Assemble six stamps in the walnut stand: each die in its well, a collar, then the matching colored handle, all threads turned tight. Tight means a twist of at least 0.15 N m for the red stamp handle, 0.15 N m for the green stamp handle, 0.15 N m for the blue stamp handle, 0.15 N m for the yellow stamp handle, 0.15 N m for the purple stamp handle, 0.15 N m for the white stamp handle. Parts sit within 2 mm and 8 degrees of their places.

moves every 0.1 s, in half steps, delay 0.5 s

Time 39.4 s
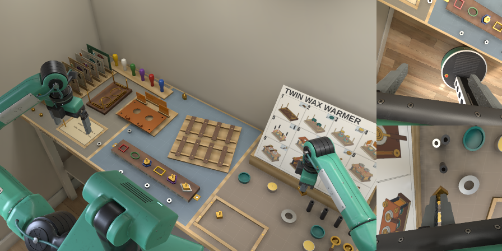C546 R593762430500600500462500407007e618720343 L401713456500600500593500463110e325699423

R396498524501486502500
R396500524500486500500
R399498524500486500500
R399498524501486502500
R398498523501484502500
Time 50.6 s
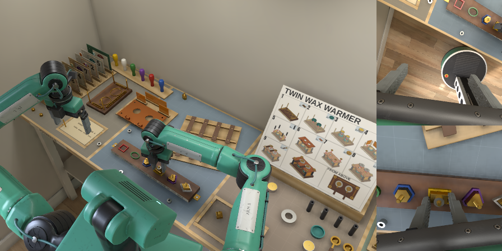C546 R467777462500600500593500463032e548724416 L401713457500600500593500463110e325699423

R532510403
R527528412
R520538435
R511540466
R504528486
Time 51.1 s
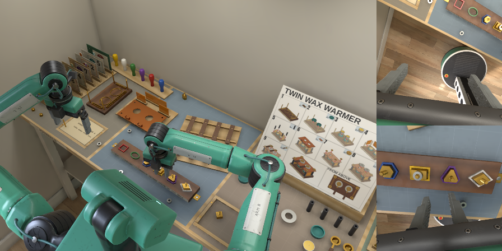C546 R473769444500600501593500463032e561720411 L401713457500600500593500463110e325699423

hold
hold
hold
R503522498
R504544499
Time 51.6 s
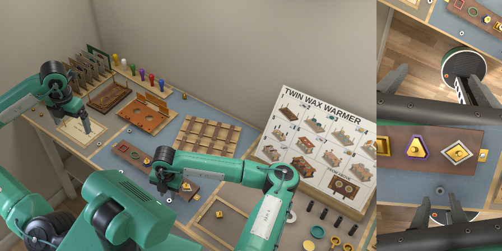C546 R477778430500600500593500463032e568725408 L401713457500600500593500463110e325699423

R503544500
R503532500
R500516497
hold
R500502497500500500468
